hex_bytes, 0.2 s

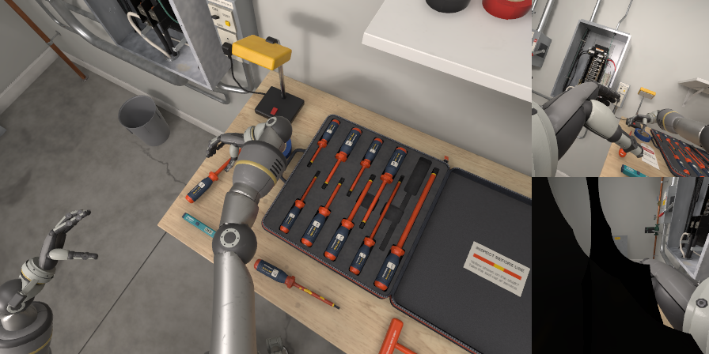R -231 777 380, -57 66 -49, -76 -18 63, 53, tips 13 6 105, 18 72 105, 3 72 105, -10 73 102, -23 74 92. L -486 650 148, 94 22 26, 15 43 -89, 81, tips 13 10 103, 18 -89 104, 3 -89 105, -11 -90 102, -24 -88 86. Camera 866, -11 92 38, 99 12 0

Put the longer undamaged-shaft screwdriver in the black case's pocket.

80080D8288147E87C455D800800800800800800800800800800800800800800800800800800800800800000800800800800800800800800800800800800800800800
